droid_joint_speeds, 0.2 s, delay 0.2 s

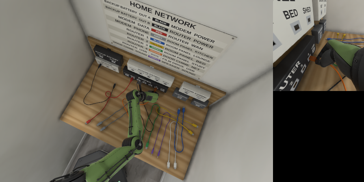R joints 11 47 66 -79 137, 423 -677 868, 43 -36 -83, -70 -71 -5, 0, tips 15 41 124, 16 56 125, 7 45 63, -10 43 55. Torso joints 748. Base. Camera 109 -433 2063, 29 -11 -95, -37 -93 -1

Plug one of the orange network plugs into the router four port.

[-0.03, -0.01, 0.04, -0.05, 0.03, 1.00, -0.015, -0.058, 0.040, -0.015, 0.046, 0.040, 0.000, 0.000, 0.010, 0.000, -0.001, 0.012, 0.000, 0.000, 0.000, 0.00]
